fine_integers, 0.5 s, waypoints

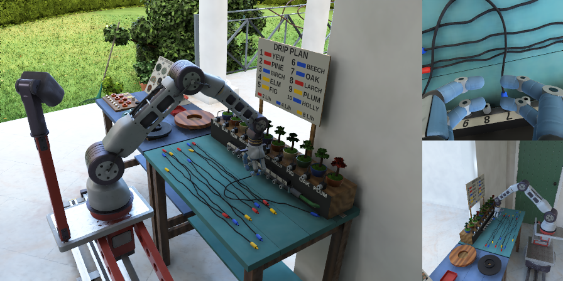R 170 -619 68, 2 -2 -100, 97 -23 2, 21, tips 18 -19 130, 18 18 130, -18 19 130, -18 -19 131. Base. Camera -831 299 915, 73 -50 -46, -56 -83 0
17010,-61930,6754,24396,19399,18,2124,1839,-1878,13039,1842,1846,13044,-1842,1866,13035,-1842,-1896,13075,0,0,0

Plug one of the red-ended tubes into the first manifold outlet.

11344,-56768,5567,28104,11719,430,2156,1839,-1871,13040,1842,1817,13027,-1842,1853,13043,-1842,-1885,13083,19,9,0
